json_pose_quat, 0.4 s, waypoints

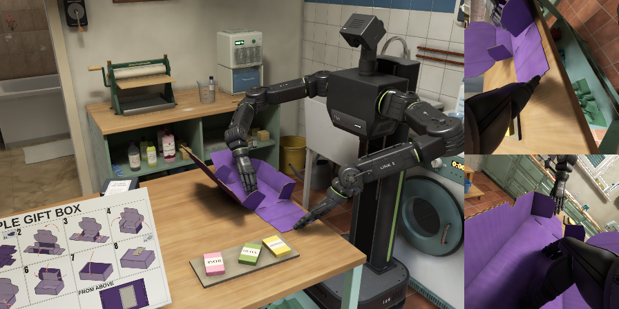R 566 -43 13, 1 2 -100, 13 99 2, 81, tips 13 -6 103, 18 89 104, 3 89 105, -10 90 103, -24 88 86. L 532 340 13, 24 41 -88, -49 83 26, 22, tips 47 -87 63, 19 -117 86, 2 -126 89, -15 -122 82, -33 -104 72. Base. Camera 1286 1136 765, -44 -80 -41, -87 49 -3
{"right": {"position": [0.566, -0.043, 0.013], "rotation": [0.006, 0.067, 0.998, 0.009], "gripper": 0.081, "thumb": [0.013, -0.006, 0.103], "index": [0.018, 0.089, 0.104], "middle": [0.003, 0.089, 0.105], "ring": [-0.010, 0.090, 0.103], "little": [-0.024, 0.088, 0.086]}, "left": {"position": [0.532, 0.340, 0.013], "rotation": [0.170, -0.227, 0.943, 0.176], "gripper": 0.022, "thumb": [0.047, -0.087, 0.063], "index": [0.019, -0.117, 0.086], "middle": [0.002, -0.126, 0.089], "ring": [-0.015, -0.122, 0.082], "little": [-0.033, -0.104, 0.072]}, "base": [0.000, 0.000, 0.000]}

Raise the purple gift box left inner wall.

{"right": {"position": [0.566, -0.043, 0.003], "rotation": [0.001, 0.067, 0.998, -0.001], "thumb": [0.015, -0.007, 0.103], "middle": [0.002, 0.093, 0.106], "ring": [-0.010, 0.091, 0.102]}, "left": {"position": [0.534, 0.337, -0.013], "rotation": [0.121, -0.256, 0.959, -0.006], "gripper": 0.027, "thumb": [0.048, -0.087, 0.062], "index": [0.024, -0.122, 0.077], "middle": [0.005, -0.130, 0.084], "little": [-0.034, -0.104, 0.071]}, "base": [0.000, 0.000, -0.001]}
